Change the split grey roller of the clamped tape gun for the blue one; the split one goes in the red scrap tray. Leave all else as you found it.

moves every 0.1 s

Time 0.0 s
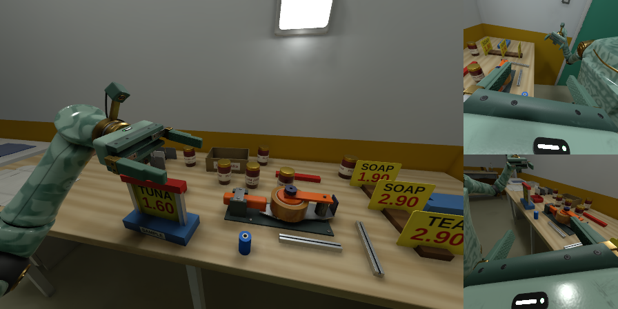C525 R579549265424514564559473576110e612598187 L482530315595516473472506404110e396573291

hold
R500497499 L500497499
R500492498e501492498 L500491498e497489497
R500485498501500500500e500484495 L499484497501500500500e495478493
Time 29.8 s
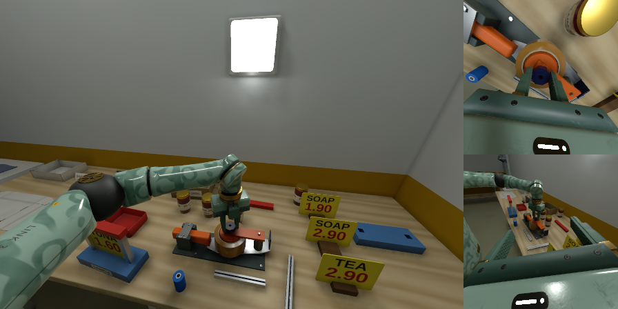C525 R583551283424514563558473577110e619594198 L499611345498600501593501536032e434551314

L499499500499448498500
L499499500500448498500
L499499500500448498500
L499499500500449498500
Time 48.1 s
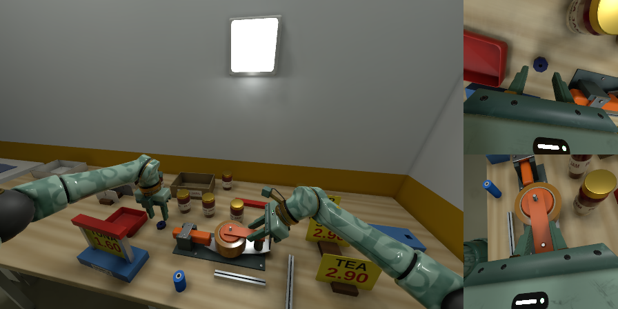C525 R512612341430571511516500599033e594579277 L431620366500600500598500482043e398552302

R500480499 L511479497505500499500
R505472497e506491501 L519470494508500498500
R511470493500501500500 L527466491509500498500
R521469487500502500500 L535466489509500498500
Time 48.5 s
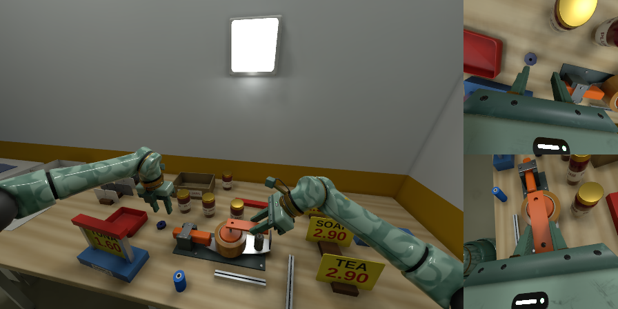C525 R515602339431571512517500599033e598576277 L439609364502599511598500482043e395547299

R532468482500503501500 L538471488509500498500
R539471478500504501500 L542476487510500498500
R542477475500504500500 L544480487510500498500
R544484474499503500500 L545484486510500498500
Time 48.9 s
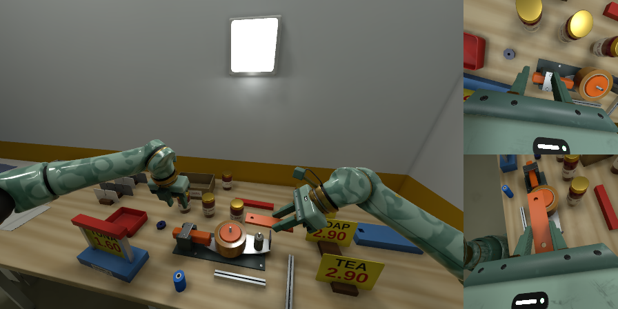C525 R530590331431571517523499597033e612571267 L457598359505597526598500482043e396544300

R545489474499503500500 L546487486510500498500
R546492473500503500500 L546490486510500498500
R547495472500503500500 L547493486510500498500
R547499473499503501500 L547496485509500498500
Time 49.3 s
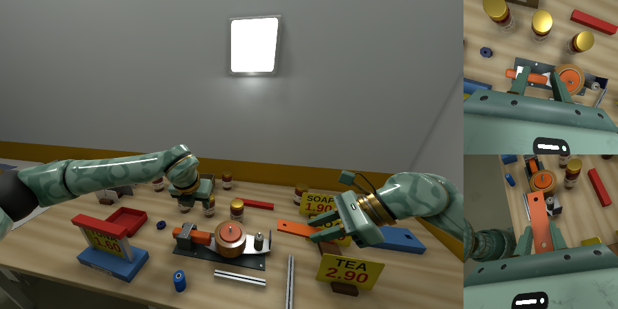C525 R550586320432571520528499596033e626568250 L477593353507591540598500482043e404544306

R548502473499504500500 L548499485509501498500
R548506473500504500500 L547502485510501498500
R547509473500503500500 L547504485510500498500e537497512
R546513473500503500500 L547508485510500498500e543489511
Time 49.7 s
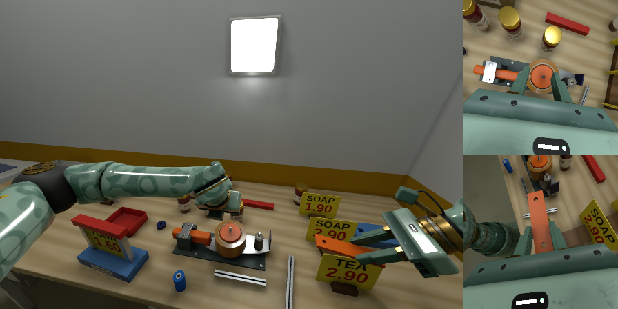C525 R571589309433570524533500594033e635562229 L498595347510584553598500482043e420544312

R545517474500504500500 L546511486510500498500e547483508
R542523476500504499500 L542517487510500498500e549484505
R539529479500503499500 L538521488509500497500e548488502
R531538483499503500500 L529521490507500498500e542492499
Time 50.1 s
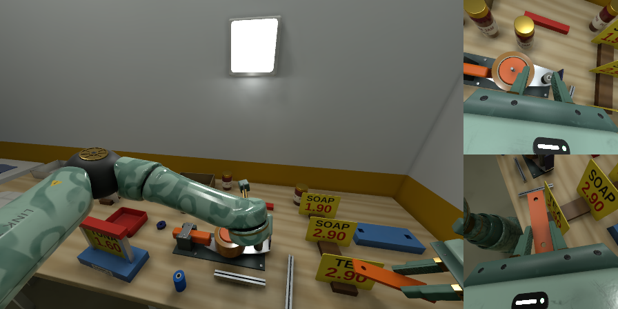C525 R589599299435570527538500592033e638552212 L517602341512575565598500482043e441537314

R522544489 L519517494506500499500e533494497
R512548493500501499500 L510510497e518498498
R504548497 L503504498
R500540499
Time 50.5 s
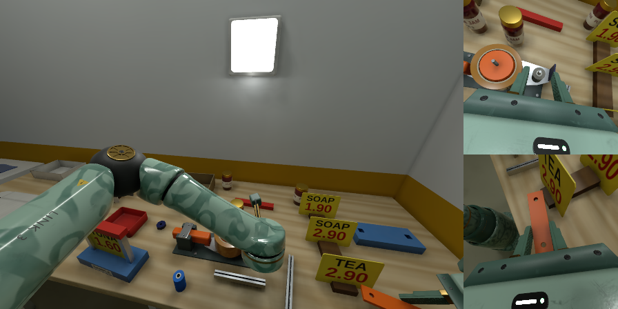C525 R595619296435570529540500591033e637555212 L522606339513571570598500482043e450536313

R499529500
R500522499
R500517500
R500511500
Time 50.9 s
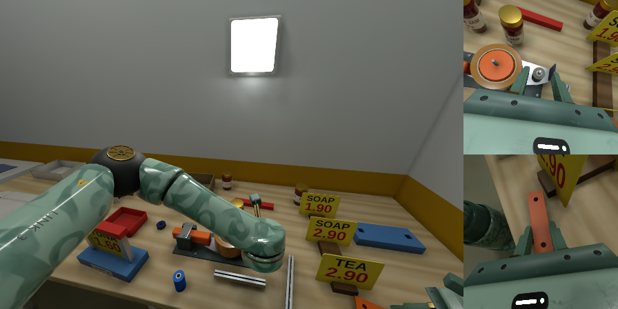C525 R595630296435570529541500591033e637560214 L522606339513571569598500481043e450536313

hold
hold
hold
L501508506500500500496e503502500
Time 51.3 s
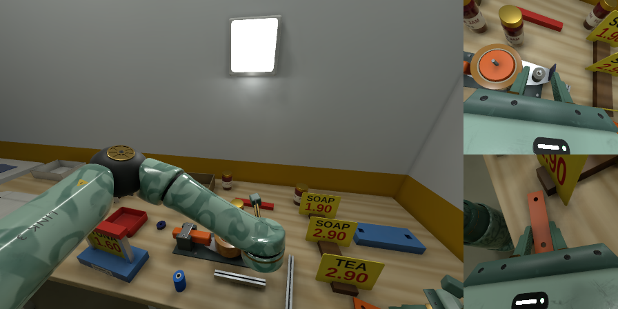C525 R595631296435571529541500591033e637561214 L522607340513571569598500481042e450536313

L502515511e508502499
L502517510e506507500
L501516506e505510500
L500516502
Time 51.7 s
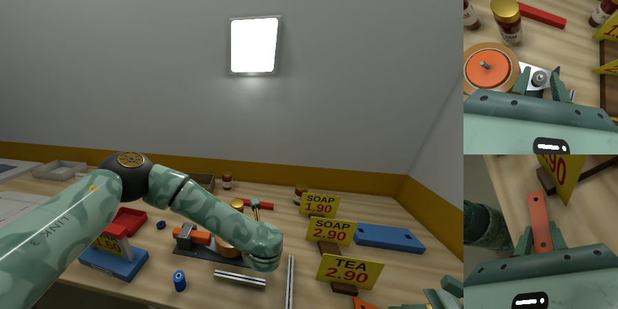C525 R595631296435571529541500591033e637561214 L523615344513571569598500481039e453539313

L500514500
L500509499
hold
hold
hold
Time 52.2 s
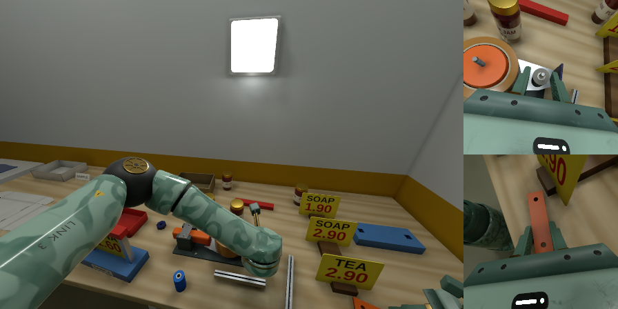C525 R595631296435571529541500591033e637561214 L523618344513571569598500481039e453542314

hold
R500500500500500500517 L499499500500500500461
hold
L500500499
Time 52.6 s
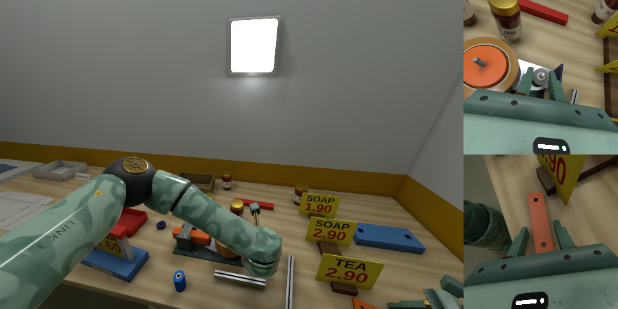C525 R595631296435571529541500591050e636561214 L523618344513571569598500481029e453542314

hold
R499497499 L500498499
R499486499 L499487499
R500474500500500500505 L499473500
R499461500 L500462500
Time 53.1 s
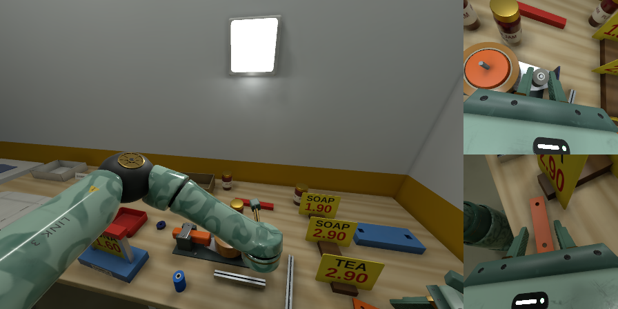C525 R595626296435571529541500591055e637558213 L523612344513571569598500481029e452538313

R498454499 L497458500500499500500
R493452501500501500500 L486462502500495500500
R486453504 L471468505500490500500
R474460508500502501500 L459476509500487500500
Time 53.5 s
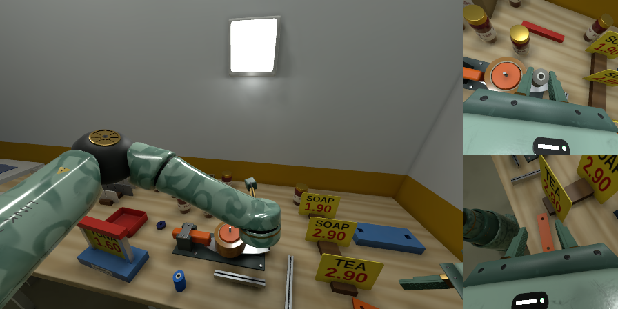C525 R593606297436571529542500591055e638550210 L517596345508571570599500488029e446527312

R463467512500503501500 L452482511500485500500
R456475513500504501500 L448488511500483500500e471486496
R454481511501504500500 L447491511500483500500
R452484511501504500500 L447493511500483501500
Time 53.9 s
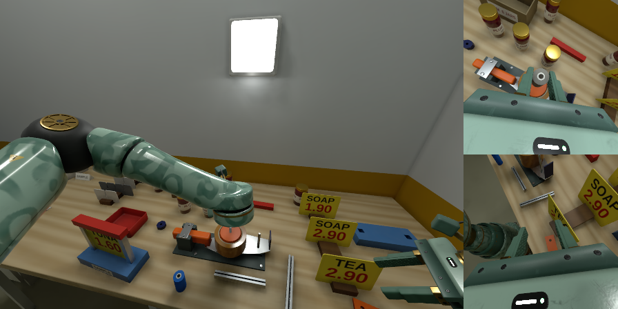C525 R575594301438571533546500589055e637555216 L495590350492571570599499512029e433522310

R451487511500503501500 L446495510500483501500
R450490510500503501500 L447497510500484500500
R449492509500504501500 L447497511500484500500
R449494508500504501500 L446498510500483501500e475496491
